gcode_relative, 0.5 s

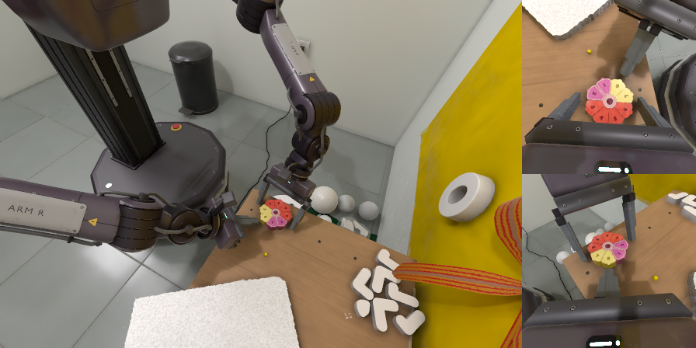R 496 -144 422, 45 62 -64, 81 -59 -1, 0. L 539 -87 424, -11 -46 -88, -97 23 0, 104. Camera 627 -394 969, -26 57 -78, 89 45 3

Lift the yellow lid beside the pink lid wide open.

T1 G91 G1 X0.6 Y1.0 Z-5.1
T2 G91 G1 X0.1 Y-2.7 Z-5.6 A0.0 B0.0 C0.0 S75.0
